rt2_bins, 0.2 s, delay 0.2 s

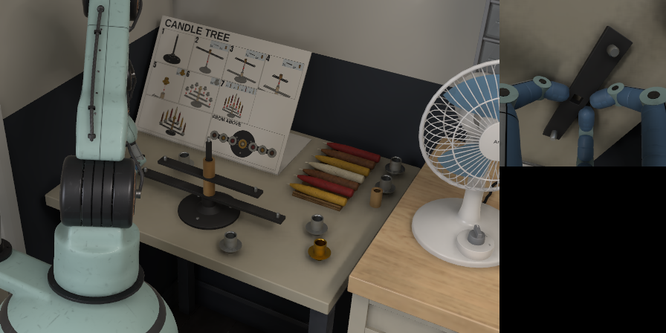R 374 284 -1, 0 0 -100, 0 100 0, 21, tips 0 -25 132, 12 11 129, -10 11 129. Base. Camera -848 -716 1039, 74 39 -55, 48 -88 2

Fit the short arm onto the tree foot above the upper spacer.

0 128 125 143 128 128 124 244 128 128 127 129 127 128 127 128 128 128 128 128
